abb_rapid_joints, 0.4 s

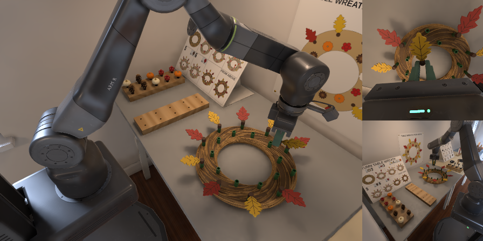R joints 28 46 68 0 65 43, 562 -339 128, 0 1 -100, -95 -32 0, 13. Torso joints 425. Base. Camera 71 -503 618, 46 58 -67, 77 -64 -3
MoveAbsJ [27.6,46.4,68.4,0.4,64.6,43.3], vmax, fine, tool0;
g_MoveTo 13.1;
Set_torso [425.1];
Set_base [0.0,0.0,0.0];

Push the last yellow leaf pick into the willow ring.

MoveAbsJ [33.0,52.8,60.6,0.3,65.4,33.3], vmax, fine, tool0;
g_MoveTo 10.0;
Set_base [-0.1,0.1,0.0];
